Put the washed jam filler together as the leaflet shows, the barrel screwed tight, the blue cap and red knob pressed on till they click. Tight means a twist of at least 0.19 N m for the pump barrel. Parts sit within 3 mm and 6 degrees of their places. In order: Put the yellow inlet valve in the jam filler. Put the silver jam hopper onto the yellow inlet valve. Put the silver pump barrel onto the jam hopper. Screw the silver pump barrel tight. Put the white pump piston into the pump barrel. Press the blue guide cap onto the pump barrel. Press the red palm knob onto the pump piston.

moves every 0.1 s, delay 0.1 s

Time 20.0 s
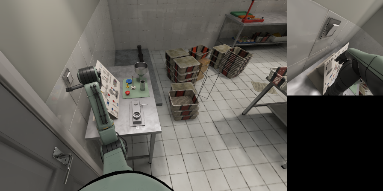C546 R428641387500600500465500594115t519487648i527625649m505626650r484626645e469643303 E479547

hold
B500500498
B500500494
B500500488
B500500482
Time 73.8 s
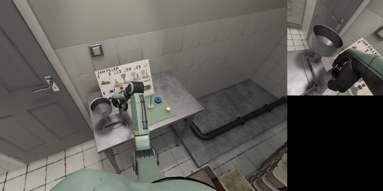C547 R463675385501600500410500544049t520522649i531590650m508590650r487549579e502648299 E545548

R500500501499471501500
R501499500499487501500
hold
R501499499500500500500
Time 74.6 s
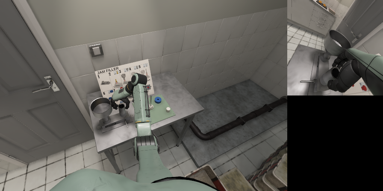C547 R463675385500600500401500511045t520524649i531588650m508588650r487549579e502644305 E545548

Rt499500500i500499500m500499500
R500500500500511500500t500507498i500497499m500498499r500500499
R500500500500525500500t501517496i499493498m500494498r500500496
R500500499500534500500t503525494i499489498m500490497
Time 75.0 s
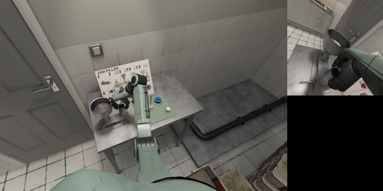C547 R463675385500600500403500524039t519527648i531584650m508585649r487549579e502647300 E545548

R499499499500538500500t503524494i499489498m499490497r500500496
R499499500500539500500i498488497m499489496r500500497
R499500500501538500500t503522495i498488497m500489497r500500497
R499499500501537499500t503520496i498490498m500491498r500501497
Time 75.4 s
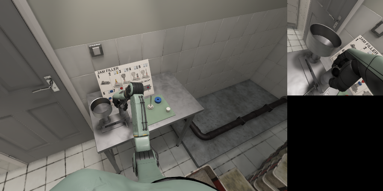C547 R463676385500600499432500573036t518528648i531584650m508584649r487549574e500655288 E545548

R500499500500537499500t503519496r500501497
R500500500500537500500t503517496i499491498m500492498r500501497
R499500500501536500500t503515497i499492498m500493498r500501497
R499500500501536499500t502513497m500494498
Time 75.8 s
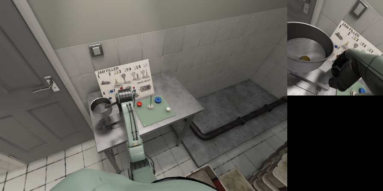C547 R463675385499600499482501598037t519528648i531584650m508584649r487550570e495657283 E545548

R499500500500538499500t502512498i499493499r500501498
R499500500500539499500i499494499m500495499r500501499
R500500500500539499500
R500500500499540499500t502512498
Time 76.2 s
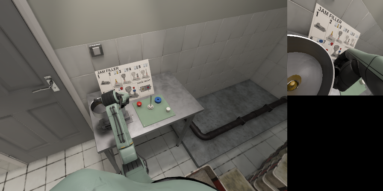C547 R463676385499600500540500592037t519528649i531584650m508584650r487551567e487654285 E545548

R500500500499538499500t502511498
R500500500500523499500
R500499500500508499500t501510498
Rm500496499
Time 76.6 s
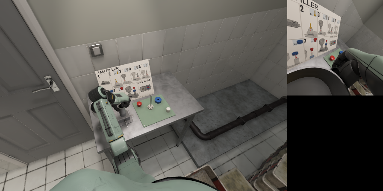C547 R463676385499600500574500567037t519528649i531584650m508584650r487551567e482650290 E545548

Ri499495499
Rt501508499i500496499m500497499
R500500500500498500500t500503500i500499500m500499500
R500500500500494500500t500499500i500501500m500501500
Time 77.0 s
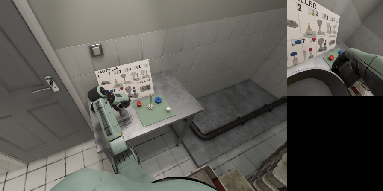C547 R463676385500600500574500567038t519527649i531584650m508584650r487551567e482649291 E545548

R500500500500483500500
R500500500500471500500t500499500i500501500m500501500
R501500500500464500500t500499500i500501500m500501500
R501500499500461501500t500497500i500503500m500503500
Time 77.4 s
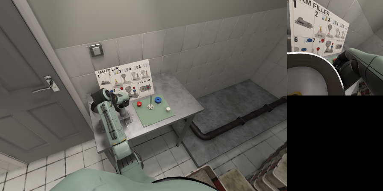C547 R463676385501600500543500590042t520525649i531586650m508586650r487551567e488654285 E545548

R501500499500461501500t500495500i500504500m500505500r500499503
R500500500500463501500t500497500m500504500r500497507
R500500500500464501500r500497508
R500500500500464501500r500498507
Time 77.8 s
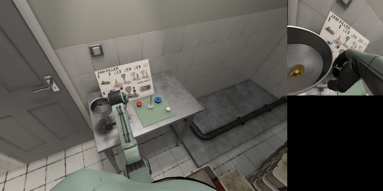C547 R463676385501600499486501599049t519522649i531590650m508591650r487549574e495657283 E545548

R501499500500464501500r500500505
R501499501500464501500
R500500501500463501500r500500502
R500500500500462501500
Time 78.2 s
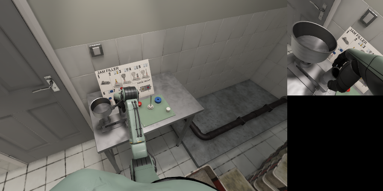C547 R463676385501600500435501576049t519521649i531590650m508591650r487548579e500654289 E545548

R500499500500461501500r500500501
R501500500499461501500
R501500500499460501500
R500499500499467501500
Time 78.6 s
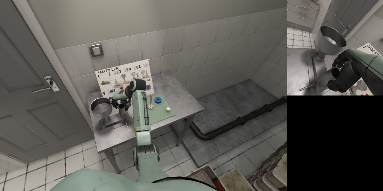C547 R463676385500600501403500526049t519521649i531590650m508591650r487548580e502647301 E545548

R500499500499484501500
R500499500499496500500
hold
hold
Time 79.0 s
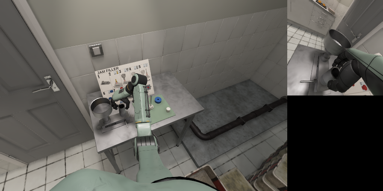C547 R463675385500600500401500511049t519521649i531590650m508591650r487548580e502643305 E545548

Rt500504500i500496500m500496500
R500500499500501500500t500506500i500495500m500495500
Ri500495500m500495500
R500499500500504500500t500501500i500496500m500495500
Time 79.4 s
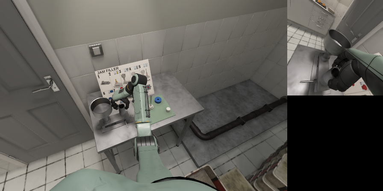C547 R463675385500600500401500512041t519525649i531585650m508586650r487548580e502644305 E545548

R500500500500517500500t501507499i500497499m500497499r500500499
R500500500500529500500t501515497i499494499m500494498r500500497
R500500499500536500500t502522495i499491498m500492497r500500496
R500500499500538500500t502519495i499492498m500493497
